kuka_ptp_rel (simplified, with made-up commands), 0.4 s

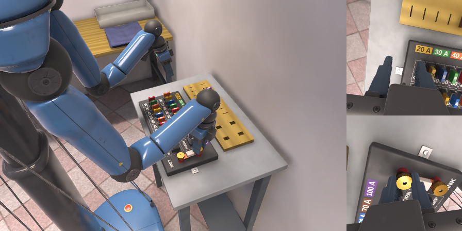R joints -18 8 98 3 -113 78, 435 -89 69, -13 1 -99, -85 -52 11, 25. L joints 19 4 116 4 -109 -17, 466 330 147, 21 0 -98, 0 -100 0, 40. Torso joints 790. Base. Camera 188 -635 806, 20 70 -69, 94 -34 -7

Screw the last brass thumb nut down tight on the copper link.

R: PTP_REL {A1 -0.04, A2 0.16, A3 -0.25, A4 -0.11, A5 -0.20, A6 47.77}
R: GRIP(19.4)
